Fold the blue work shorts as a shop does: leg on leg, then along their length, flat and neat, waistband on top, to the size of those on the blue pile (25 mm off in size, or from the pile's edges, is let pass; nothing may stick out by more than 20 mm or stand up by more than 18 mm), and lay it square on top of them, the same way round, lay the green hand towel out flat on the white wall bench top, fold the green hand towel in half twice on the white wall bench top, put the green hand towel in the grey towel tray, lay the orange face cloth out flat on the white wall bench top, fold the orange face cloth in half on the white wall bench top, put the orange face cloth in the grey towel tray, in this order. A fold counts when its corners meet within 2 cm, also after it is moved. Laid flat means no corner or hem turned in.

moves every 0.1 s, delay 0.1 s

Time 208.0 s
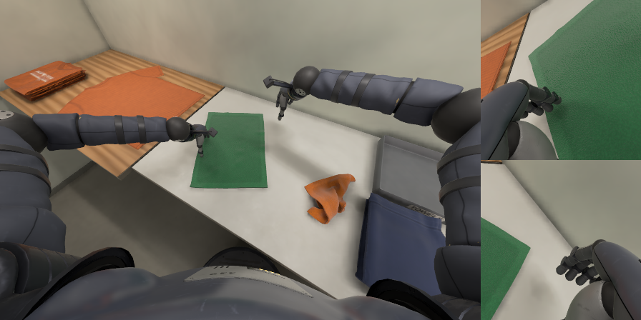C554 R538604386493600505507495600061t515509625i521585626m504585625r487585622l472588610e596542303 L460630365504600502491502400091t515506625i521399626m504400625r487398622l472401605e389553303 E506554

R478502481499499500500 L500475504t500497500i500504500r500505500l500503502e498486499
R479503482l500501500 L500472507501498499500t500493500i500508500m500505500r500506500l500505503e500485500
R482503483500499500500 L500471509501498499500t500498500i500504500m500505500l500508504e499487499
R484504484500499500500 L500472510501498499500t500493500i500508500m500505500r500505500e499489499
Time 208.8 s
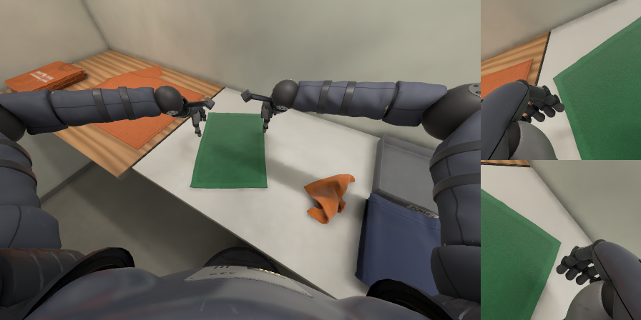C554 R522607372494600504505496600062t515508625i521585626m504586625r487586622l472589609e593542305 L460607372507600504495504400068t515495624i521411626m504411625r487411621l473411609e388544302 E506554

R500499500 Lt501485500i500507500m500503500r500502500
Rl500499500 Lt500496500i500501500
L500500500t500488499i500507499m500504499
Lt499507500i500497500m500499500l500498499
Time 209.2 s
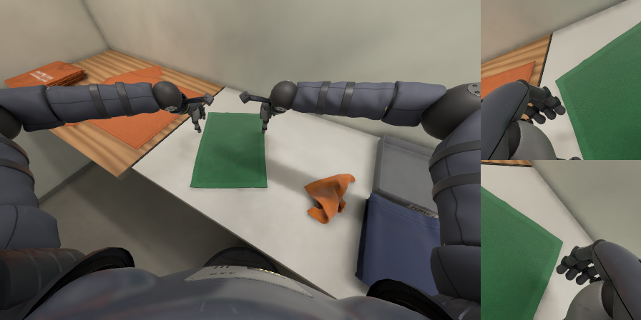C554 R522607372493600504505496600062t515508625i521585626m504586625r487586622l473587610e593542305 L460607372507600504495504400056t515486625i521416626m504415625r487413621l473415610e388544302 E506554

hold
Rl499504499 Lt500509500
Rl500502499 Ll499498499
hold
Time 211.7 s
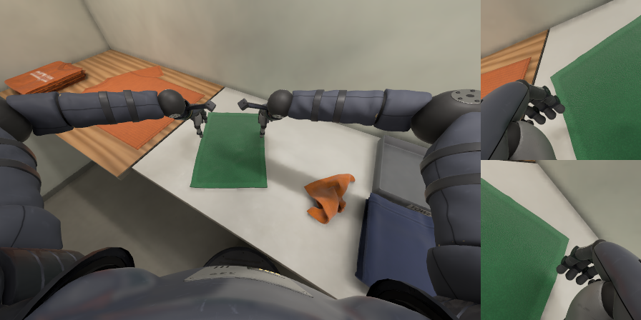C554 R520616372493600505504495600062t515509625i521585626m504585625r487586622l474584610e591548306 L461616373508600504496504400063t515492624i521414626m504414625r487414621l473416611e390549304 E506554

R496525498500500501500t500500499i500499500m500499500 L502526500501499499500t500499500i500502500m500502500r500501500
R496525499t500503500i500499500m500498500 L501525501t500495500l499497499
R498526500t500498500i500501500m500501500 L501525501t500501500m500501500r500501500
R499526500t500498500m500501500e494513502 L501526500500500499500
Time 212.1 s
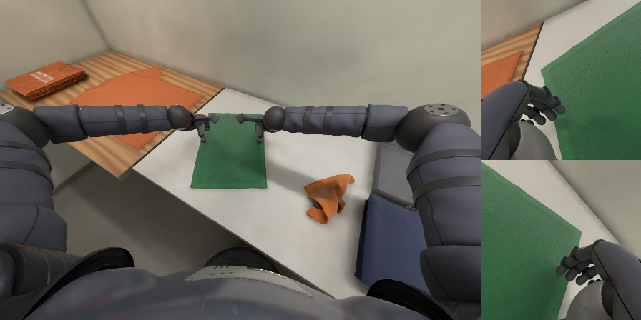C554 R518628372492600505504495600057t515511625i521584626m504583625r487585622l474584611e589556307 L462627373509600505497505400058t515489624i521416626m504416625r488414621l473416611e392555306 E506554

R500524500 L500524499e505511503
R500514500501500500500 L499515499
hold
hold
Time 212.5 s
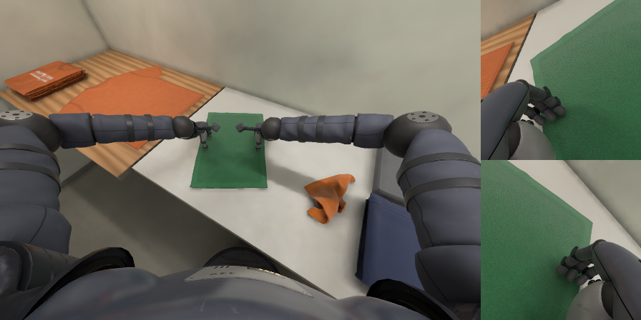C554 R518635372492599506504495600060t515509625i521584626m504584625r487585622l474584611e587558307 L462635373509599505497505400059t515490624i521416626m504416625r488415621l473417611e393557306 E506554

hold
hold
R500501500 L501501501
R500502500 L501503500
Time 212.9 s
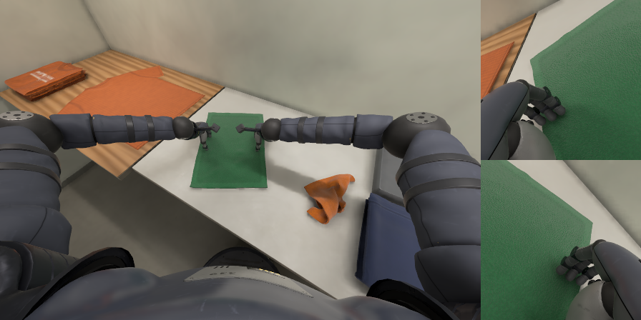C554 R518635372492599506504495600061t515509625i521584626m504584625r487585622l474584611e587558307 L462635373509599505497505400059t515490624i521416626m504416625r488415621l473417611e393558306 E506554

R500503500 L501503500
L500503500
R500502500 L500504500
R500503500 Lt500501500
hold
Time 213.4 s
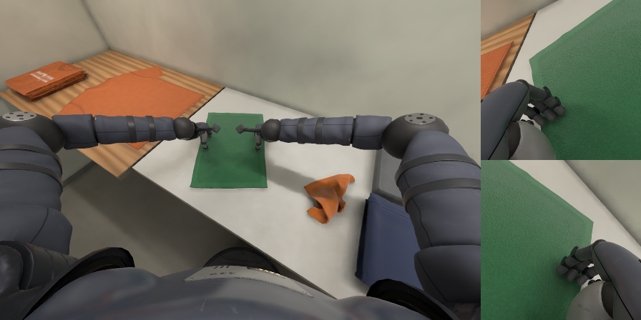C554 R518636372492599506504495600060t515509624i521584626m504584625r487585622l474584611e587559307 L462636374509599505497505400060t515491624i521416626m504416625r488415621l473417611e394558307 E506554

R500503500
R500504500 L500504500t501501500
hold
hold
L500505499
hold
Lt501501501
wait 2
Rt500505500i500499500m500499500r500494500l499499499 L500505500t501496500i500501500m500501500r500506500l499501498
Rt501516498i500493499m500496499l499498499 Lt501485498i500507499m500504499l499502498
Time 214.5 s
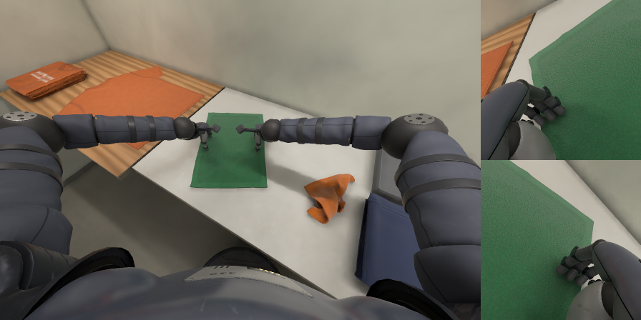C554 R518636372491599505504495600060t515509624i521584626m504584625r487584622l474583611e587559308 L462636374509599504497505400059t514490625i521416626m504416625r488416621l473416611e394558307 E506554

R500505501t502528496i500487499m500492499 Lt502473496i500513499m500507499
R500504501t502529494i500485498m500491498r500496500l499498498 L499504500t503469494i500515498m500509499r500503500l500502499
R500504501t501519496i500488498m500490499r500493500l499495499 Lt502479495i500512498m500510499r500506500l500506500
Rt500505500i500493499m500492500r500491500l500491499 L500503500t500494499i500507499m500509500r500509500l500509500
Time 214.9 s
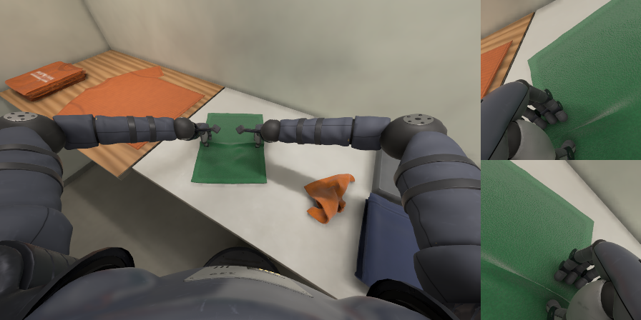C554 R518636372492599506504495600020t517538620i521570624m504576623r488577622l472579609e587560307 L462636373509599505497505400018t517461620i521431624m504424624r488423621l473421609e393558307 E506554

R500503499t499495503i500498501m500494501r500491500l500491500 L500503499t499505502i500502500r500510500l500509500
Rt499492503m500496501r500493500l500493500 L500504499t499508503i500500501m500504501r500508500l500507500
R500504499t499493502m500497501r500494500l500495500 L500504500t499508503r500506500l500505500
R500505500t499494502l500496500 L500505500t499507502i500499501l500504500
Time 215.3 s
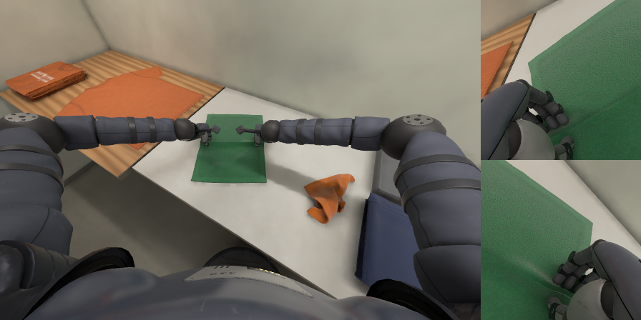C554 R518636373492599506504494600020t516534622i521567625m504569624r488567622l472569609e587560307 L462636374509599506497506400018t516466622i521433624m504431624r488433621l472431609e394559307 E506554

Rt499495502i500501500r500497500 Lt499506502
R500506499t499495502l500498500 Lt499506502r500502500l500502500
Rt499494501i500502500r500499500l501500500 Lt499507502i500498501r500501500l500500501
Rt499490502i500505501m500504501r500505500l500505500 Lt499510502i500495501m500497501r500495500l500495501
Rt499485502i500508501m500507501r500510500l500511500 Lt499515502i500492501m500494501r500490500l500489500
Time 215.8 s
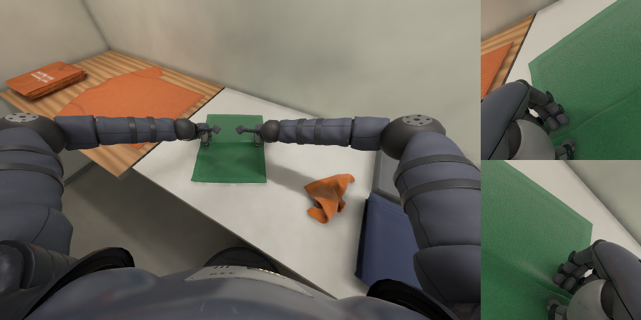C554 R518636373492599507504494600022t516532623i521569625m504569624r488566622l473568609e587560308 L462636374509599506497506400021t516467623i521432625m504431625r488434622l472432610e394559307 E506554

Rt499484502i500508501m500508501r500511500l500512500 Lt499516502i500492500m500492501r500489500l500489499
R500506499t499483502i500506500m500508501r500509500 Lt499516502i501493500m500493501r500492500
Rt499484501m500506501r500504500 Lt499516501i501495499m499494500
R500506499t499485501i500501500 Lt499516501i500498500m499495500
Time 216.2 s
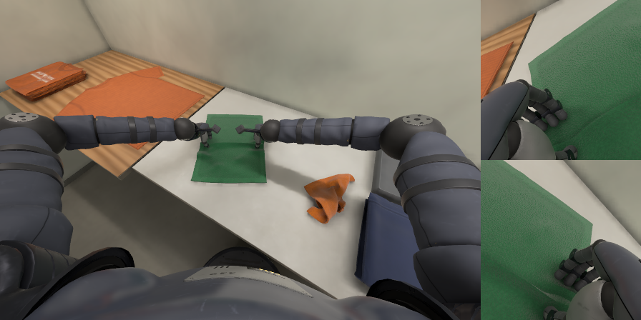C554 R518636373491599506504494600040t516523624i521577626m504577625r488577622l473579609e587560308 L462636374510599505497506400037t515476623i521423625m504425625r488423622l472421609e394559307 E506554

Rt499486500m500503500 Lt499516501m499495500
Rt499488501 L499506499t500515501i500501500
Rt499490501m500501500 Lt500512501i500501500m500498501
Rt500503501i500497500m500499500r500495500l500495500 Lt500500501i500503500m501504501r500502500l500502500
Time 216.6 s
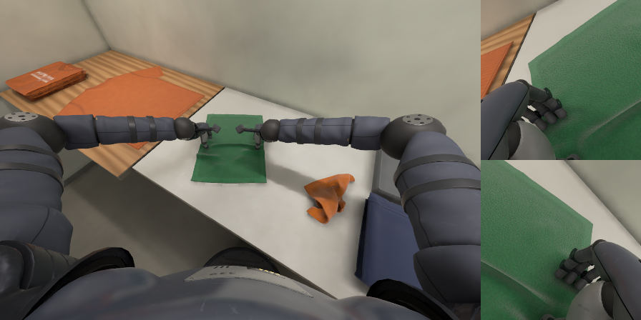C554 R518636373491599506504495600049t515515624i521577626m504579625r487577622l473579609e587560308 L462636374510599505497505400049t515486624i521423625m503420625r488423622l472421609e394558307 E506554

Rt501519497i500490498m500495499 L499506499t500496500
R501506499t502533491i499483496m500491498 Lt500495500m500505500
Rt503537488i499482495m500489497r500497500l500497500 Lt500494500i500503500m500502499r500504500l500504500
Rt501520494i500489498m500491499r500495500l500495500 Lt501481497i500510498m500505498r500506500l500505500
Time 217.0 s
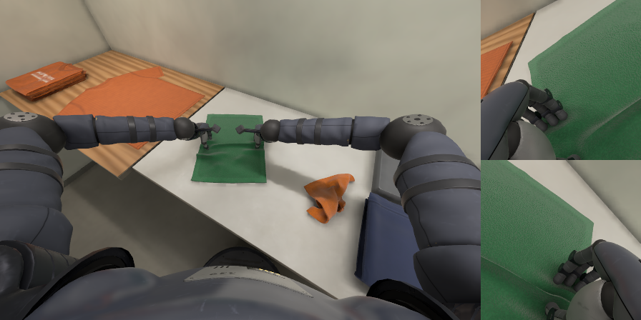C554 R518637372492599506504495600011t517542618i520563623m504571623r488572622l473574609e587560308 L462636374510599505497505400044t515484624i521426625m504425625r488425622l472423609e394558307 E506554

R500504501t500501501i500496500r500494500l500493500 L499505501t502469493i500516497m500508498
Rt499494504i500498501r500494500l500493500 Lm500508498r500504500l500504500
R500505500t499493504m500498501r500495500l500494500 L500504501t501489497i500507499m500506499r500505500l500505500
R500505499t499492503r500496500 L500504500t499502502m500504501r500507500l500508500
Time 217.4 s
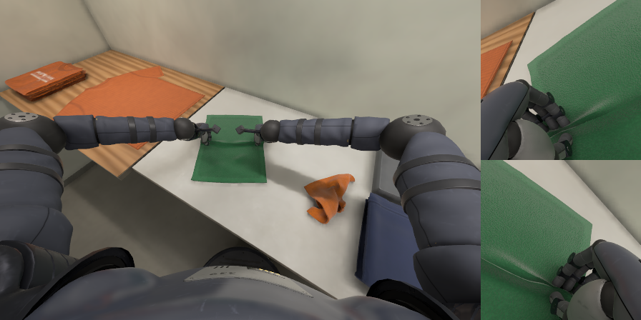C554 R518637373492599506504494600010t516540621i520562624m504567623r488565621l472566609e587560307 L462637374509599505497505400008t517459619i521438623m504433623r488432621l472429609e394559307 E506554

Rt499493503i500500501r500496500l500497500 Lt499507503i500501501
Ri500501501l500498500 L500505499t499508503i500500501r500505500l501505500
R500505499t499494502m500500501 Lm500501501r500504500l501503500
Rm500500501r500498500l500498500 L500506499t499506502i500499501l500503500
Lt499506502r500503500
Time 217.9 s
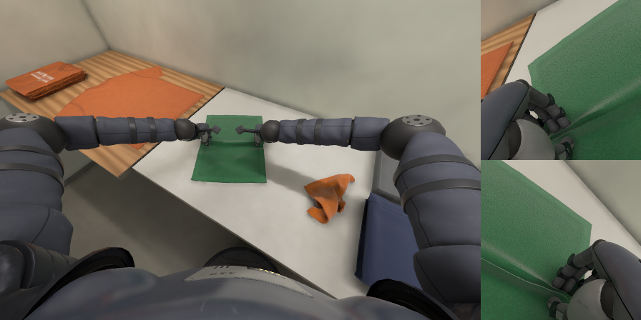C554 R518636373492599506504494600014t516535623i520562625m504566624r488561622l472562609e587560308 L462636374509599506497506400012t516465622i521439624m504436624r488439622l472438609e394559307 E506554

Rt499494502i501502501r500499500l500500499 Lt499506502i500498501m500499501r500501500l500500501
Rt499491502i501505501m500503501r500505500l500505500 Lt499509502i500495501m500496501r500496500l500495501
Rt499488502i500508501m500505501r500510500l500510500 Lt499512502i500491500m500493501r500490500l500490500
Rt500487501i500508500m500506501l500511500 Lt499513502i500491500m500492501l501491500
Rt500487501i500507500m500506501r500508500 L499506500t500513502i500492500m500493501r500490500l500492499
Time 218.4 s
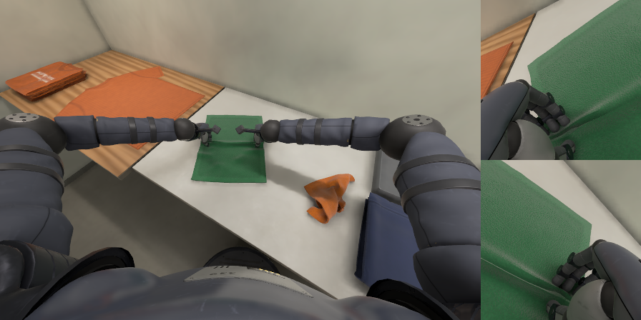C554 R518636373491599506504494600024t515530623i521569626m504569625r488569622l472570609e587560308 L462636374510599506497506400023t515469623i521431625m504432624r488432622l472430609e394559307 E506554

Rt500487501i500505500 Lt500513502i500494500m500494501l500496500
Rt500488502i500502500m500504501 Lt500513502i500498500r500498500
Rt499488502 Lt499513502m500497501
R500505499t500500501i500498500m499500500r500495500l500495500 Lt499504501i500504500m500503500r500504500l500502500
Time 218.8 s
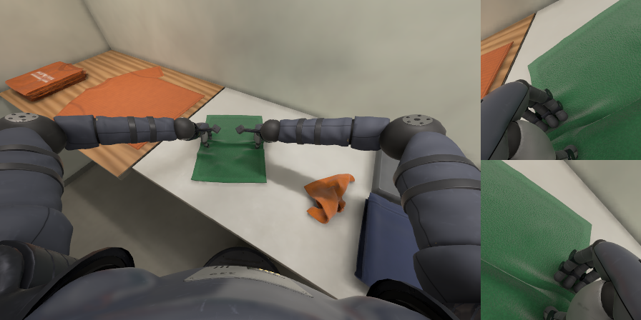C554 R518636373491599506504494600034t516523624i521573625m504573625r488572622l472574609e587560308 L462636374510599505497506400033t516475624i521427625m504427625r488427622l472426609e394559307 E506554

Rt500513498i500492499m500496499 Lt499501501
R501506500t502525493i500487497m500492498 L500506499t500491499m500502500r500504500l500503500
R501506501t503529490i500485496m501491498r500497500l500498500 Lt501479494i500509498m500504498r500503500l500503500
Rt503524490i499487496m500491498r500497500l500497500 Lt503468488i499515496m500508498r500503500l500503500
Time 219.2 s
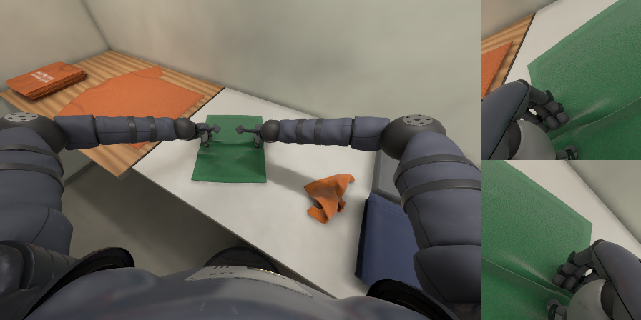C554 R518636373492599506504494600008t517542620i521563623m504567623r488567621l472569609e587560308 L463636374510599505497505400022t516468623i521432625m504430625r488431622l472429609e394559307 E506554

R500504500t501512496i499491498m500494499r500496500l500496500 Lt503471488i499516496m500509498r500503500l500503500
R500504499t500507498i500494499m500496500 L499504500t502484493i499510497m500507499r500503500l500504500
Rt500502500i500496500m500498501r500498500l500497500 Lt501491497i500508498m500505500r500503500l500504500
Rt500503499i500495499m500497500r500498500l500497500 Li500509498r500504500l500504500
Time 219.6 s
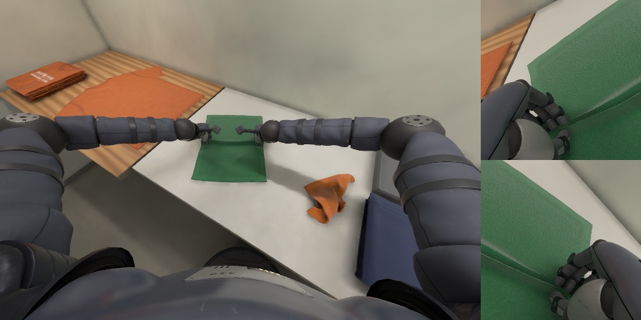C554 R518637373492599506504494600006t517543620i521563624m504564624r488562621l472565609e587560308 L463637374509599505497506400004t516455619i520437624m504435623r488435621l472433609e394559307 E506554

R500505500t499501500i500496499m500497500r500498500l501497500 L499505500t501493498i500508499l501503500
R500506499t499498501i500497499m500498500r500498500 Lt500496499i500507499r500503500l501503500
Rt499496502i500499500m500499501 L499506499t500499500i500505499m500503500r500503500
Rt500503499i500495499m500498500l500499500 Lt501492497i500508497m500505499l500502500
Rt501512495i500491497m500495499
Rt503523489i499485495m500492498r500499501 Lt502483492i500513495m500507498
R500505499t503524488i499484494 Lt502479489i499516494m500508497
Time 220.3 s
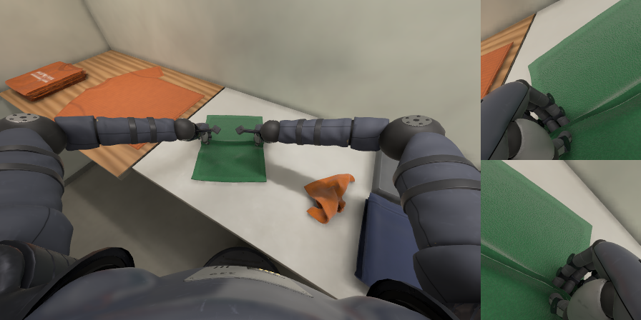C554 R518637373492599507504494600005t517542621i521561624m504562624r488559621l473562609e587560308 L462637374509599506497506400004t516456620i521437624m504437624r488439622l473438609e394559307 E506554

Rm501492498 Lt503479489m500508498
R500506499t503524488i500483494m501491498r500499500l500498500 Lt503479489r500502500l500501500
Lt503478489i500517494
Rm500491497
Rt503525487i499482493m500490497r499499500l500498500 Lm501509497r500502500l500501500
R500506499 Lt503478488i499518493l500501500
hold
Rr500499500 Ll500501500
hold
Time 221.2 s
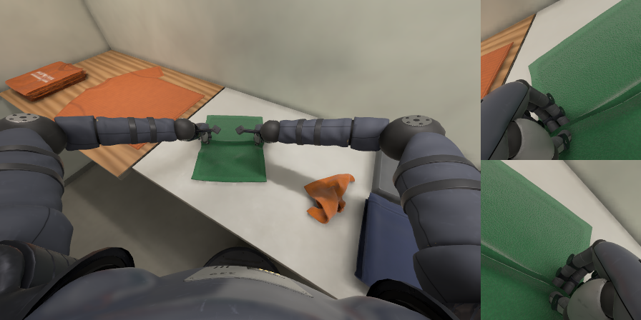C554 R518636373492599507504493600003t517543621i521561625m504561624r487556621l472558609e587560308 L462636374509599506497506400002t516455620i520437625m504438624r488440622l472440609e394559307 E506554

hold
R500496500493500501500i499481493 L499497501493500501500
R500486501489499501500 L500487502489500501500
R500478502491499501500t503526486m501490496l500499500 L500478503491500500500t503477488m500510497r500502500
R500473501i499481493r500499500 L500473502i500519494
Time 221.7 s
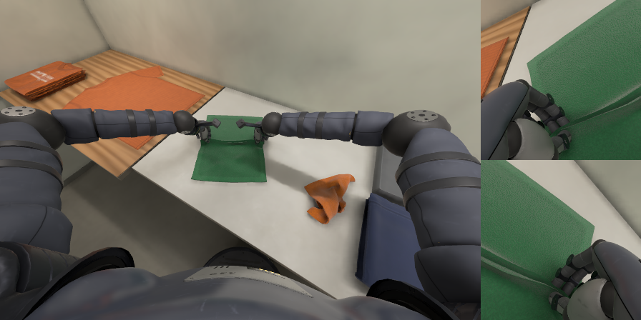C554 R518631372491599496503504600003t517542622i521560625m504560625r487556621l472558609e587556307 L462632373508600495497495400002t516455621i520437625m504438625r488442622l472440609e395554307 E506554

R500471501e501482501 L500471501
R500471502m500490496l500499500 L500471502t503476487i500519493l500501500
R501473503t502528485r500499500e502491500 L500473503501500500500t503475487i499519493m501510496r500502500l500502500e499484499
R501473504501500500500e502486499 L501473504
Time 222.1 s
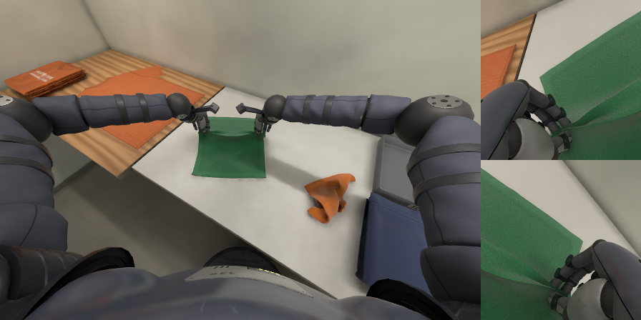C554 R518618373491599495503505600003t517542622i523560625m504560625r487555621l472557609e588549307 L462619375509600495497495400002t517456621i521438625m504438625r488443622l472441609e394548307 E506554

R501474503i497481492m500490496e501482499 L501473503
R501473503501500500500l500499500 L501473503501500500500t503474486i499520492m500511496
R500474504501500500500 L500474504
R500472506502500500500m501490496 L501473506501500500500
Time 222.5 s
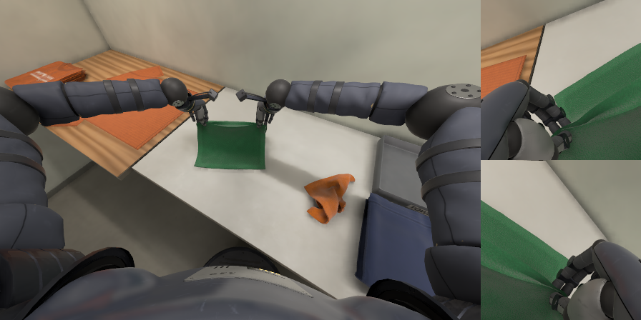C554 R518607375491600497503503600003t516542622i519560625m504559625r487554621l472556609e589543307 L463608377509600497497497400002t516456621i521438625m504439625r488444622l472442609e393543307 E506554

R501474507i501480492 L501474507502500500500i499521492m501511495r500501499l500501500
R502474508501500500500 L501474507
R501475508501500500500 L501474508501500500500
R501475509502500500500e497486499 L501475510501500500500
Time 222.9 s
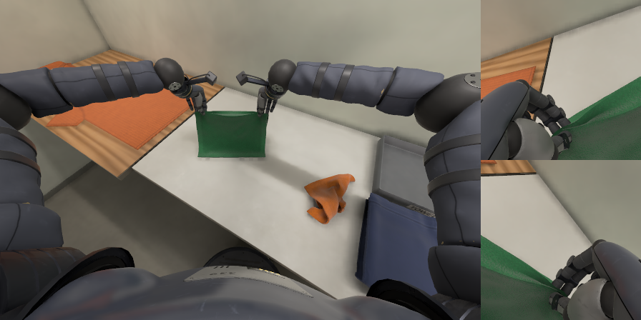C554 R519596378491600499503501600003t516542622i520560625m504559625r487554621l472556609e588539306 L463596380509600498497499400002t516456622i520438626m504439625r487445621l472443609e394539307 E506554

R501475511502500500500r500499500 L501475511502500500500
R501475512502500499500 L501476512502500500500
R501476513502500500500 L501477513502500500500e506488502
R502478514502500500500 L501478515503500500500
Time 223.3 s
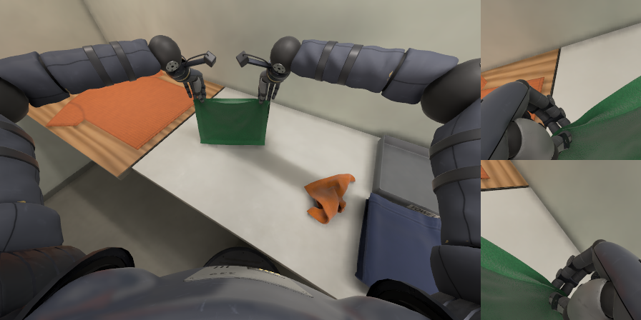C554 R519585383491600502503498600003t516542622i520560625m504560625r487554621l472556609e586533306 L463586385509600501497501400002t516456622i520438626m504439625r487445621l472443609e396535308 E506554

R502480517503500500500t503528485 L502479517503500500500
R502483517504500500500 L502483517503500500500
R501491511 L501490511
R501497504m500489496
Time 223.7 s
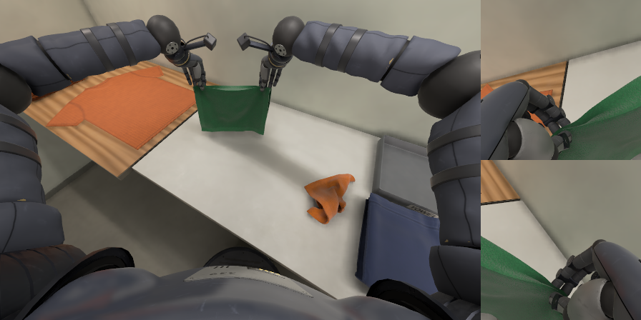C554 R520579390491599506503494600003t517543622i520560625m504560625r487553621l472556609e583532307 L464579392509599505497505400002t516455621i520438626m504439626r487445621l472443609e399533309 E506554

L500499500501500500500
L500500499
Rt503529485m501489495
hold
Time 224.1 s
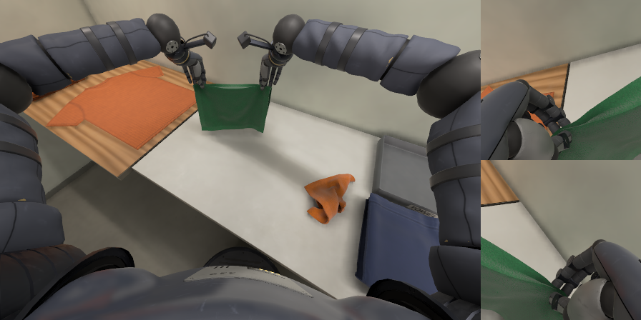C554 R520579390491599506503494600003t516542622i520560625m504559625r487553621l472556609e583532307 L464579392509599506497506400002t516455621i520438626m504439626r487445621l472443609e399533309 E506554

L500500500
Ri500479492l500499500
hold
Rr500499500
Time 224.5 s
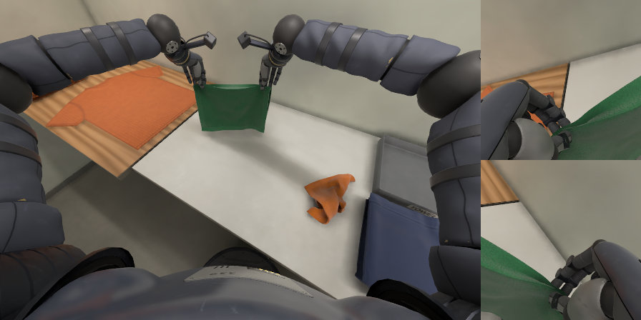C554 R520579390491599506503494600002t518543622i523560626m504560626r487553621l472555609e583532307 L464579392509599506497506400002t516455621i520438626m504439626r487445621l472443609e399533309 E506554

Rt502529484i497479491m501488495
hold
hold
Rm500489495
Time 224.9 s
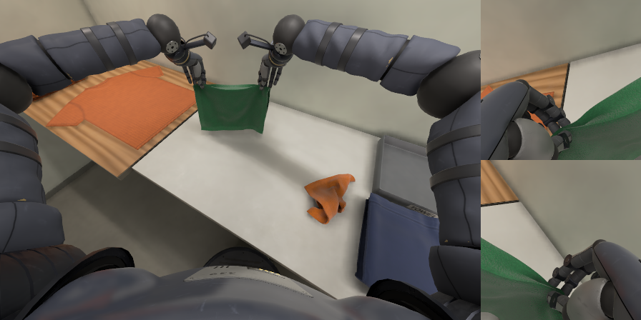C554 R520579390491599506503494600002t520542623i525560626m505558626r487553621l472555609e583532307 L464579392509599506497506400002t516455621i520438626m504439626r487445621l472443609e399533309 E506554

hold
hold
Rt500530484l500499500
hold
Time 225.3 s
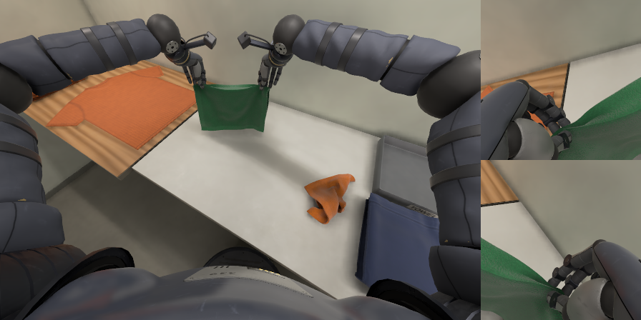C554 R520579390491599506503494600001t520543623i525560626m504557625r487553621l472555609e583532307 L464579392509599506497506400002t516455621i520438626m504439626r487445621l472443609e399533309 E506554

Rr500499500
Ri495479491
Rm501490495
hold
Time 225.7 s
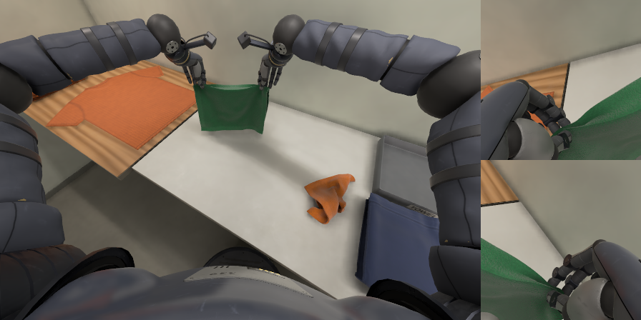C554 R520579390491599506503494600000t520543623i526560626m504557625r487552621l472554609e583532307 L464579392509599506497506400002t516455621i520438626m504439626r487445621l472443609e399533309 E506554

hold
hold
hold
hold
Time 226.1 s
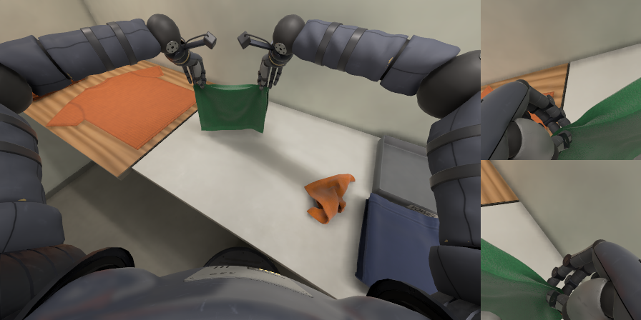C554 R520579390491599506503494600000t520543623i526560626m504557625r487552621l472554609e583532307 L464579392509599506497506400002t516455621i520438626m504439626r487445621l472443609e399533309 E506554

hold
hold
hold
hold
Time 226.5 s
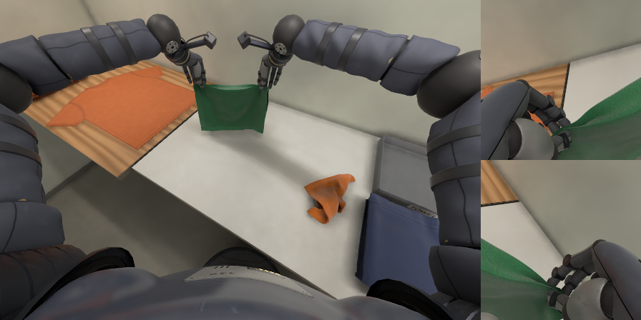C554 R520579390491599506503494600000t520543623i526560626m504557625r487552621l472554609e583532307 L464579392509599506497506400002t516455621i520438626m504439626r487445621l472443609e399533309 E506554

hold
hold
hold
hold
hold
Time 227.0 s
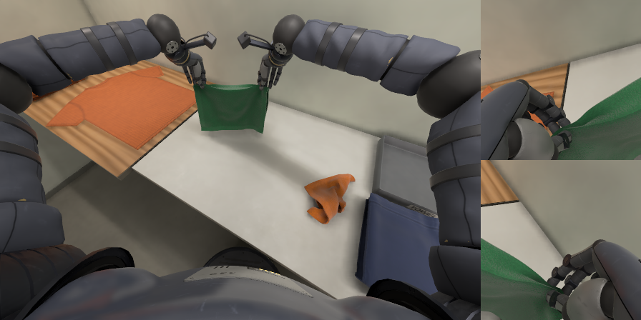C554 R520579390491599506503494600000t520543623i526560626m504557625r487552621l472554609e583532307 L464579392509599506497506400002t516455621i520438626m504439626r487445621l472443609e399533309 E506554

hold
hold
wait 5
R501507496 L501507496
R502515492501500500500 L502514492501500500500
